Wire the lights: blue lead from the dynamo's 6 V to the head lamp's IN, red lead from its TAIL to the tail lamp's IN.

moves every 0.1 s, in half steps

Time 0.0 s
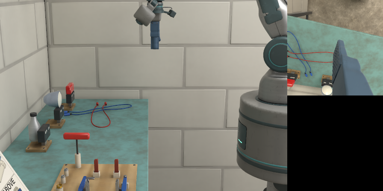C515 R510557659500600500493500400090e591458622

R502498499
B503498500
B510492500
B520484500
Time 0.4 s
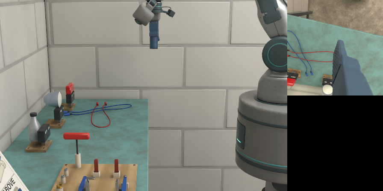C515 R508556661499600500493500400090e589458624

B530476500
R499500503 B539470500
B546465500
B551461500
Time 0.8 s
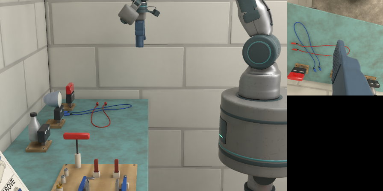C515 R492557675500600500493500400090e575458637

B553459500
B553459500
B551460500
B547464500
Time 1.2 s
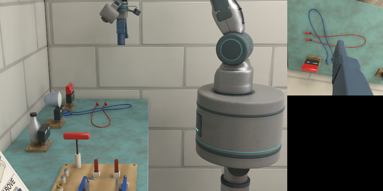C515 R472557694500600500493500400090e555458655

B540469500
B532475500
B522482500
B512491500
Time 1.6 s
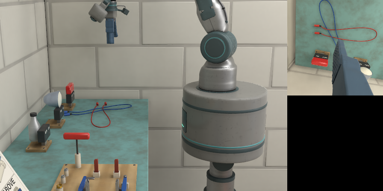C515 R461557705500600500493500400090e543457667

hold
hold
hold
hold
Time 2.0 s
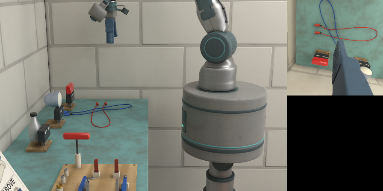C515 R461557704500600500493500400090e541457667

hold
hold
hold
R495512494502498504460
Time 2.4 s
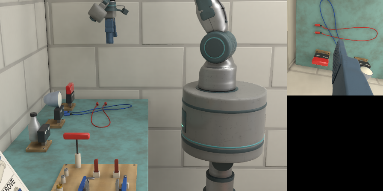C515 R460557704499600500493500400090e541458668

R481528489502494508460
R466552481505488515460
R454568473508484521460
R450580469508482521483
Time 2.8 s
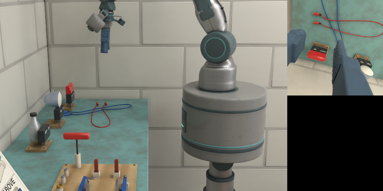C515 R452569700489599503501503400050e538459667

R446584470505482520500
R446586470504482518500
R448584470503480516500
R449584467501480515500
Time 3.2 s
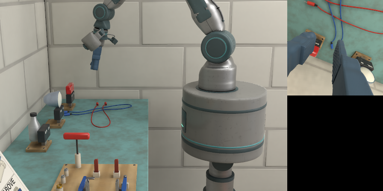C515 R441587695478597504515507401034e528464668

R447584468500480513500
R447584468498482510500
R447584468495482509500
R449584467493480508500
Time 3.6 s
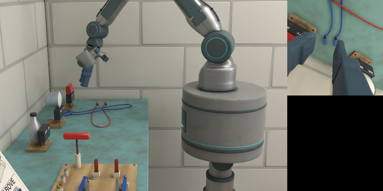C515 R430605688472596498527506404034e514473671

R451582468491480504500
R458572472492482502500
R466558474492484502500
R475540481495490503500
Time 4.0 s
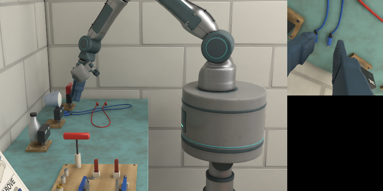C515 R421619683472596489538501408034e501485673

R485524487496494502500
R493510495
R499502498499498503500
R502498499
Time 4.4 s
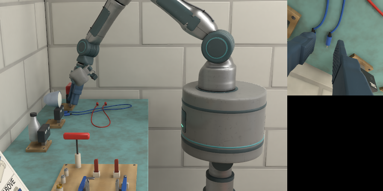C515 R419622682472595488540501409034e498489674

hold
hold
hold
R504496498
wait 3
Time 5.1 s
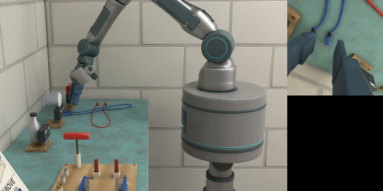C515 R420622682471595488540501408034e499488674

R496506502500500500479
R492518506
R489532510500502500500
R489540510500502500500
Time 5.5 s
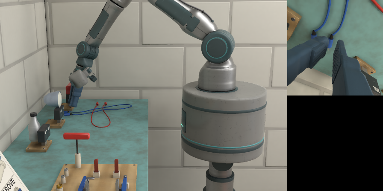C515 R418626683471595488540500408013e496492675

R494540505
R498532501
R502520499
R503512496
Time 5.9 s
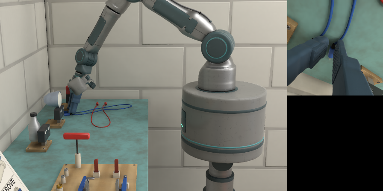C515 R417633684472595488540500408013e493497676

R503504483
R504500467
R504500452
R505500446
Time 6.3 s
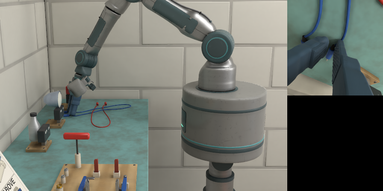C515 R417634679472595488540500408013e492497673

R506500453
R505496464
R502482481
R502466495497504499500
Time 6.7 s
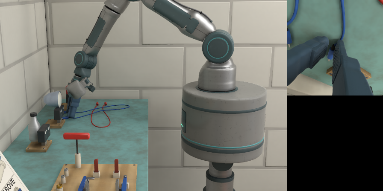C515 R417633672472595488540500408013e492495669

R498458510487524495500
R496462520477548489500
R492472526471564485500
R491480528467570482500
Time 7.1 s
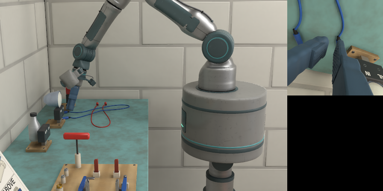C515 R416626675474595483511486402013e495493672

R493484528466572481500
R493484528468570480500
R494486525473560482500
R494488520479550484500
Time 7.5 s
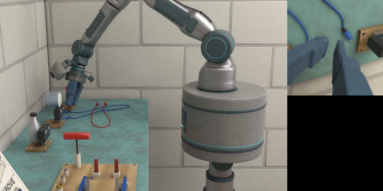C515 R415623681476593474461466414013e495495678

R497490512485536487500
R499494507489524492500
R501496502
hold
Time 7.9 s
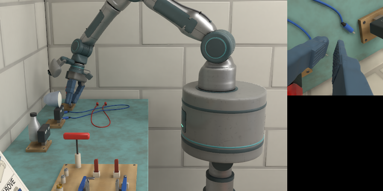C515 R414622683477593470443462427013e495497680

R502496499500500500500
hold
R502498499
R503498496503498501500
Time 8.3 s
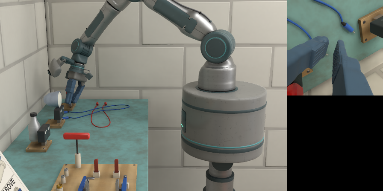C515 R414622683477593470443462427013e495497680

R504498494504488505500
R506496488509476509500
R509496482519456516500
R512496474526440521500
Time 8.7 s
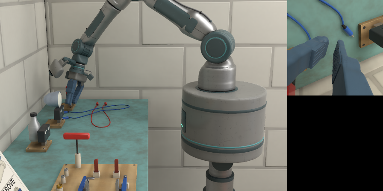C515 R415622681476593473459465416013e495495678

R513498472528432522500
R513502472530430521500
R512508474529428519500
R512514474530430517500
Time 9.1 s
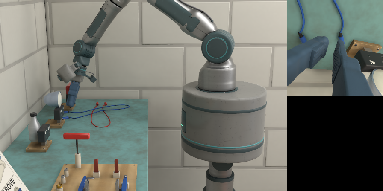C515 R417623676474594480510482402013e496491673

R511522477527438514500
R508526480521450512500
R507536488512470507500
R505538496505488502500
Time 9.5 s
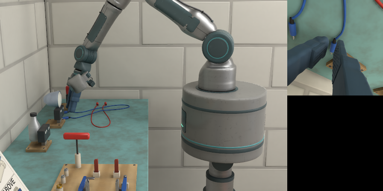C515 R418629672472595486545500411013e494493670

R504532498
R504520500500500500500
R514508498
R528500498
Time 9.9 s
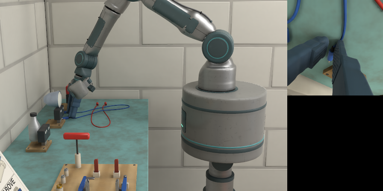C515 R419634672472595486547500412013e492496670

R543500497
R552500497
R556502496
R553502495
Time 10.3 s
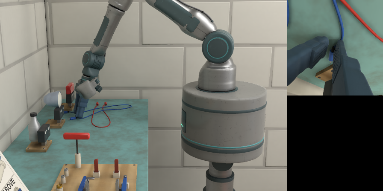C515 R428634671472595486546501411013e495492670

R542502495
R531498496
R519486498
R508470498499500498500
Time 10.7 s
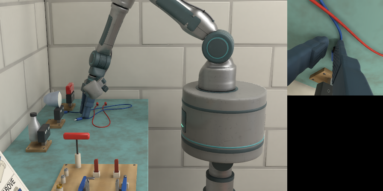C515 R434633671473595486546500411013e498489670

R493460495495498489500
R486462493489496477500
R480472496487496468500
R479482497488496466500
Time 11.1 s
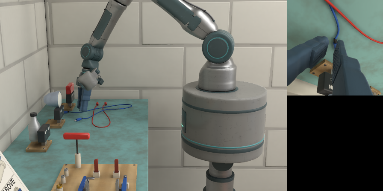C515 R431626670486597479547488413013e498489670

R478484495488496466500
R479484492486496467500
R481484493488496470500
R486488493491496476500
